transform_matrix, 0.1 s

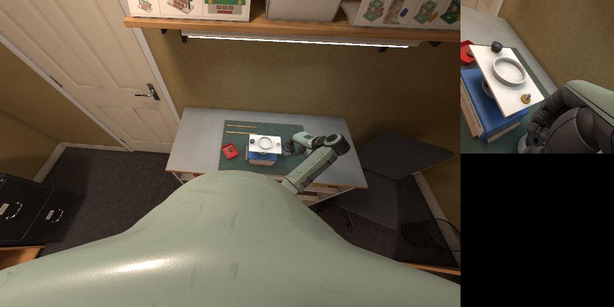R 527 -330 174, 0 -1 -100, 90 43 0, 17, tips 20 38 148, 31 74 150, 8 74 150, -13 52 67. Camera 95 2 915, 47 2 -88, 4 -100 0
matrix: -0.431 0.902 0.002 0.527 0.902 0.431 -0.009 -0.330 -0.009 -0.002 -1.000 0.174; gripper: 0.017; thumb: 0.020 0.038 0.148; index: 0.031 0.074 0.150; middle: 0.008 0.074 0.150; ring: -0.013 0.052 0.067

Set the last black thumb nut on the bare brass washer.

matrix: -0.560 0.828 -0.006 0.542 0.828 0.560 -0.001 -0.309 0.003 -0.006 -1.000 0.193; gripper: 0.002; thumb: 0.020 0.052 0.144; index: 0.030 0.067 0.147; middle: 0.008 0.067 0.147
